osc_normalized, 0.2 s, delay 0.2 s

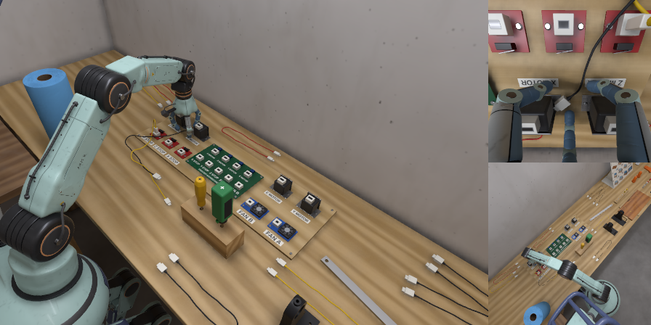R 563 175 888, 0 0 -100, 50 87 0, 61, tips 0 -38 147, 34 19 147, -33 19 147. Base. Camera -56 -659 1679, 55 47 -69, 68 -73 4

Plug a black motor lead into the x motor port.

[0.000, -0.001, -0.022, 0.000, 0.000, 0.000, 0.15, 0.000, 0.000, 0.000, 0.000, 0.000, 0.000, 0.000, 0.000, 0.000, 0.000, 0.000, 0.000]
